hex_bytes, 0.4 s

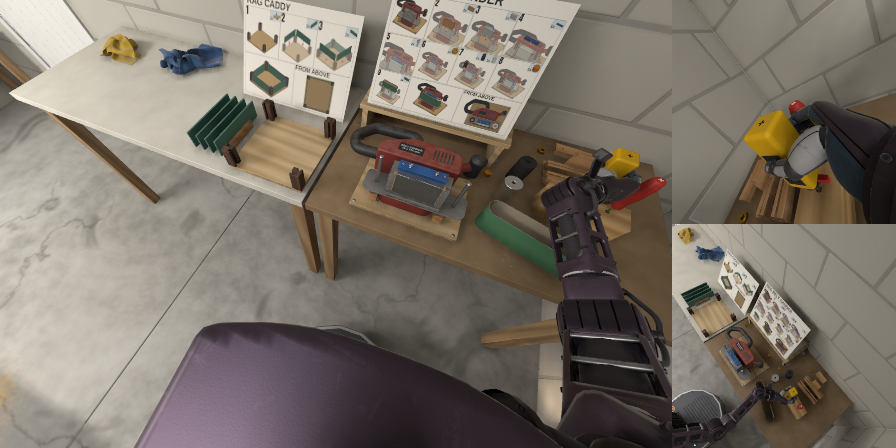R 622 444 384, 49 26 83, 86 0 -50, 36, tips 13 13 105, 18 61 105, 4 62 106, -11 62 102, -23 62 92. Base. Head 19 61. Camera 626, 0 88 48, 100 0 0

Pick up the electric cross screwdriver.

A8280A754800800800B777FB74C83C8028608197FA83C80F80081780C804818801800800800800800
